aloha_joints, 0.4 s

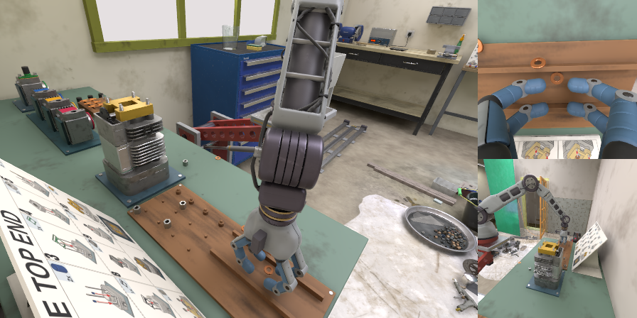R joints 62 52 85 -1 41 -62, 590 -581 22, 0 -4 -100, 100 1 0, 26, tips 19 -21 131, 18 21 131, -18 21 131, -18 -20 130. Torso joints 395. Camera 717 -839 445, -53 66 -53, 75 66 7
[1.086, 0.916, 1.476, -0.022, 0.717, -1.075, 0.21, 0.019, -0.021, 0.131, 0.018, 0.021, 0.131, -0.018, 0.021, 0.131, -0.018, -0.020, 0.130, 0.395]

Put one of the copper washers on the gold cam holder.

[1.089, 0.955, 1.448, -0.005, 0.729, -1.096, 0.13, 0.019, -0.015, 0.131, 0.018, 0.016, 0.131, -0.018, 0.016, 0.131, -0.018, -0.015, 0.130, 0.395]
